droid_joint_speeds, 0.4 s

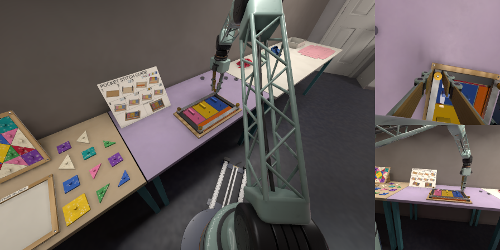R joints 15 54 72 0 55 48, 953 -254 76, -1 0 -100, -89 -46 1, 34. Torso joints 37. Base. Head -13 48. Camera 57 192 705, 66 -15 -74, -23 -97 0

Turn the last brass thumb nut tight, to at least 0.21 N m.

[0.00, 0.00, 0.00, 0.01, 0.00, -1.54, 0.81, 0.000, 0.000, 0.000, 0.000, 0.00, 0.00]
